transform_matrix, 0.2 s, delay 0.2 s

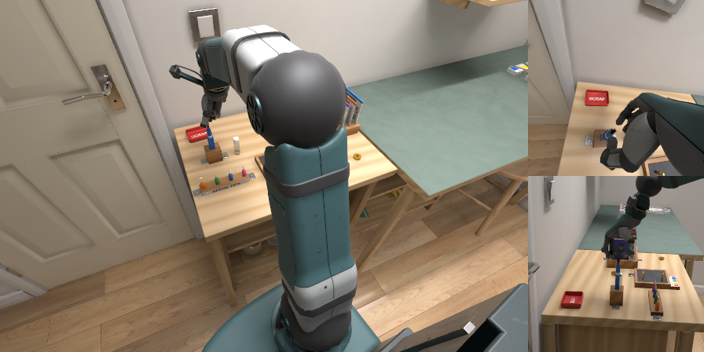R 605 -47 959, -7 40 -92, 72 -62 -32, 15, tips 17 26 106, 17 68 108, 7 43 74. Camera 6 132 1424, 56 -35 -75, -53 -85 0
matrix: 0.694 0.717 -0.067 0.605 0.678 -0.619 0.396 -0.047 0.243 -0.321 -0.916 0.959; gripper: 0.015; thumb: 0.017 0.026 0.106; index: 0.017 0.068 0.108; middle: 0.007 0.043 0.074

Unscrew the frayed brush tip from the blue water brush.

matrix: 0.842 0.538 -0.040 0.606 0.484 -0.722 0.494 -0.042 0.237 -0.436 -0.868 0.928; gripper: 0.014; index: 0.017 0.068 0.107; middle: 0.007 0.044 0.074
